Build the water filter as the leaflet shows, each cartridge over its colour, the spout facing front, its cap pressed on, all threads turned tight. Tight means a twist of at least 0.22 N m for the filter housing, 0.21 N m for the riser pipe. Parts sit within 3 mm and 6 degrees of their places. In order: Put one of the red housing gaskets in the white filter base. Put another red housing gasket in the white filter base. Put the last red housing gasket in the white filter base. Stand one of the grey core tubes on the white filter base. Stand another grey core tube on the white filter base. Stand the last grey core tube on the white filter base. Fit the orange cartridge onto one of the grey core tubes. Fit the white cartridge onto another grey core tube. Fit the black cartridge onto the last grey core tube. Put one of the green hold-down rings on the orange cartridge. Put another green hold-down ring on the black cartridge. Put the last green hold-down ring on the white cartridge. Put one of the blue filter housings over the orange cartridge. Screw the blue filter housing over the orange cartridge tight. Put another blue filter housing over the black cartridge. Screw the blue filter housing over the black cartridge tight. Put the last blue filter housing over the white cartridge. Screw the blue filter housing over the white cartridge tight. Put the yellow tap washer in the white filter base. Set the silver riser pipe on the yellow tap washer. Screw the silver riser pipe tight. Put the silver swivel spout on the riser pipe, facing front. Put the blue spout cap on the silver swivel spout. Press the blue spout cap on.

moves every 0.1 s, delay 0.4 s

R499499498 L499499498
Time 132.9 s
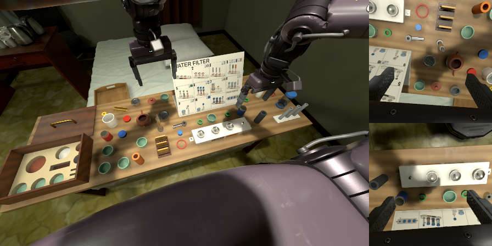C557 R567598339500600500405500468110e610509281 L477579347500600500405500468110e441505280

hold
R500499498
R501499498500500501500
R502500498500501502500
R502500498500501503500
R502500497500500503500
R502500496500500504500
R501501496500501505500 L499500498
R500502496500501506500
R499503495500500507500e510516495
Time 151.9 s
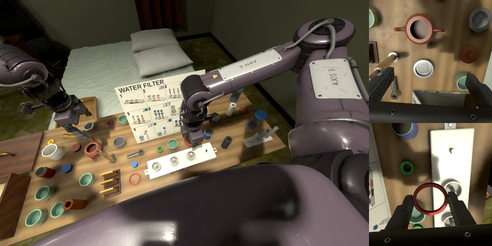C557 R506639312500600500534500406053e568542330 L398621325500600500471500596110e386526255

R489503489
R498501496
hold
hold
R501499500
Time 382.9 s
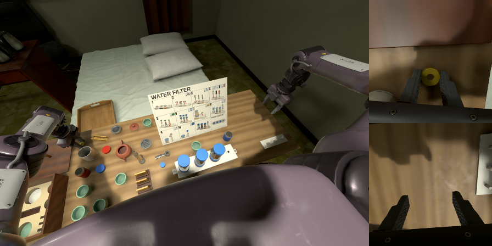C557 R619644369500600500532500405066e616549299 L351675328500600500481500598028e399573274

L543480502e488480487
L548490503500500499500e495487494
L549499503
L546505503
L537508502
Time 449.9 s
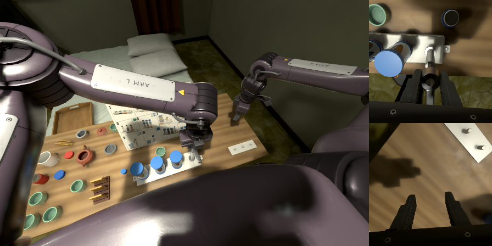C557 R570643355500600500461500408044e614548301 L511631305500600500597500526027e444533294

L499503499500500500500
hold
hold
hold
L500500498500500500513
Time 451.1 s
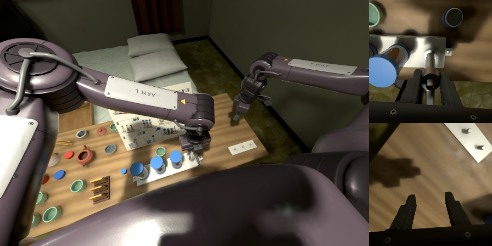C557 R570643355500600500462500408044e614548301 L511639305500600500597500526040e446537295

L483474506501493500504
L472471511500487500500
L461481514500481500500
L454501515500478500500
L450516512500476500500
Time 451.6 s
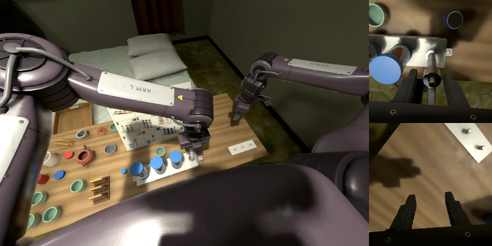C557 R570643355500600500461500408044e613548301 L508633307500600500595500531044e441533294

R500499499 L449520509500475500500e462512491
L449520505500474500500e462511488
L449519500500474500500e464513486
L449519495500473500500e462513482
L449520491500473500500e463513479
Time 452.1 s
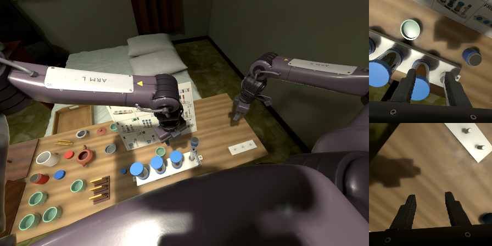C557 R571643355500600500462500408044e614548301 L483634314500600500574500567044e420535289

L450520487500473500500
L451519483500474501500
L453519478500474501500
L455520474500475500500
L458521471501476500500e472510465
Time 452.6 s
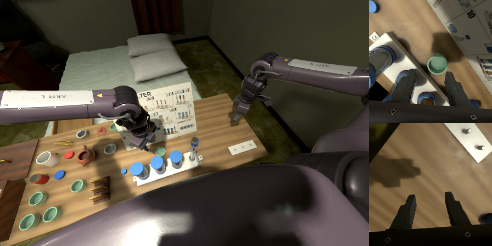C557 R571643355500600500462500408044e614548301 L456645311501600500531500595044e399542278

L460522468500477500500
L466520470500479500500
L474517475500484500500
L483511483500490500500
L493505492e495505491
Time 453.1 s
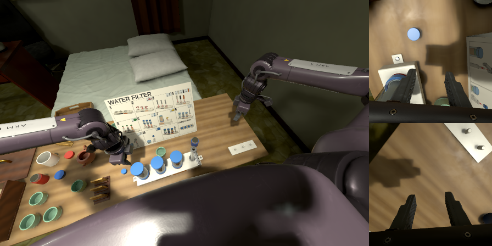C557 R571643356500600500461500408044e614548301 L432657297500600500484500599044e382549258

Le498504498
hold
hold
L500516500
L500532501
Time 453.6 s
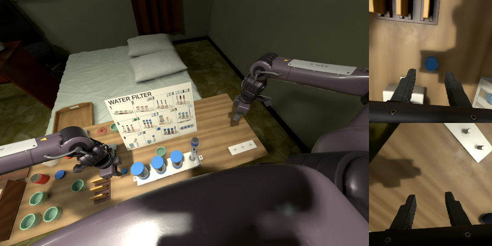C557 R571643356500600500462500408044e614548302 L424663290500600500468500595044e377553248

L500531500e505523507
L499522500
L499514499
L500508499
L500503499
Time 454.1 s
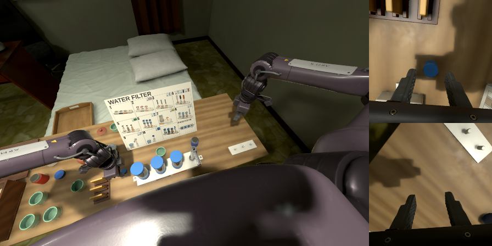C557 R571643356500600500461500408044e614548301 L424672291500600500468500595044e379559251

L500501499
hold
L499499499500500500474
L499499499
hold
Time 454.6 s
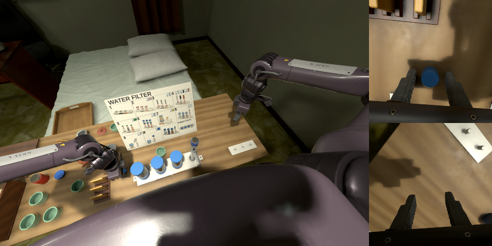C557 R571643356500600500461500408044e614548301 L424677291500600500468500595044e379562252

hold
hold
hold
hold
hold
hold
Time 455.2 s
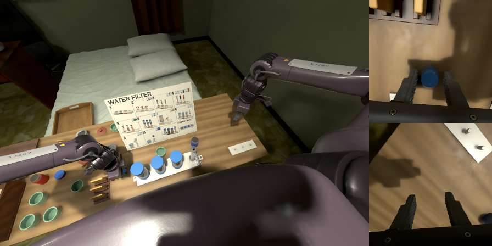C557 R571643356500600500461500408044e614548301 L424677291500600500468500595026e379562251

L500500499500500500490
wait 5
L500489499
L500478499
L500469499
L501463498
L509458500
L516456502e502482507
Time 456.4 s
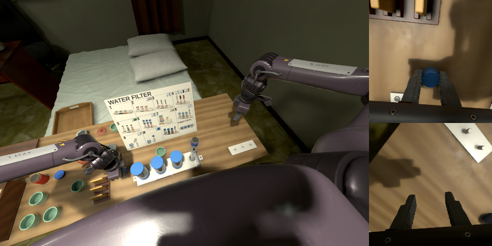C557 R571643356500600500461500408044e614548301 L424674291500600500468500595025e378560250

L521454503e505479512
L523454503e506481513
L525457503e510476518
L529463503e516470525
L538474505500500500500e525469535
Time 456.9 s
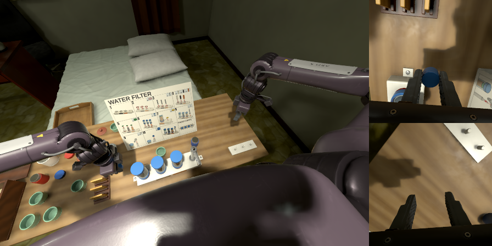C557 R571643356500600500461500408044e615548302 L429652292500600500468500595025e378550250

L546486506e531479541
L549492507e534488541
L550493508e540485539
L549493507e543486535
L549493506e543494531
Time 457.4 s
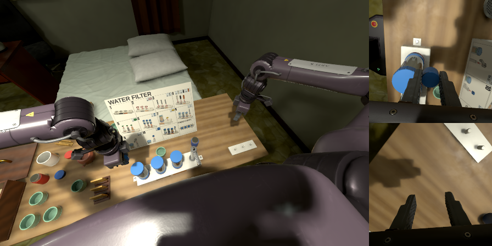C557 R571643356500600500461500408044e614548302 L446633294500600500468500595025e388536265

L549493506e542499527
L548493507
L548492507
L549493507e549489515
L549494507e552487511
